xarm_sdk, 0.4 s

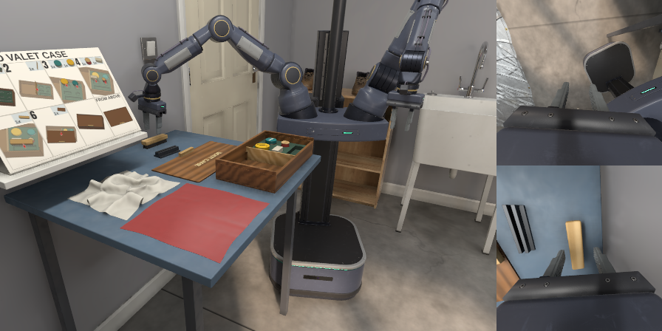R 263 -737 70, -6 -10 -99, -42 -90 12, 56. L 299 215 132, 0 0 -100, -52 -86 0, 39. Base. Camera 1495 -207 451, -92 -10 -39, -11 99 1
right.set_servo_cartesian([263.0, -736.8, 70.4, 173.4, 0.6, -25.0])
right.set_gripper_position(429)
left.set_servo_cartesian([299.1, 215.1, 131.8, 179.9, 0.0, -31.1])
left.set_gripper_position(304)
base.move(0.0, 0.0, 0.0)

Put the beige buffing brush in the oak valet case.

right.set_servo_cartesian([263.3, -737.2, 55.1, 173.1, 0.3, -25.0])
left.set_servo_cartesian([299.0, 215.4, 131.8, 179.9, -0.1, -31.1])
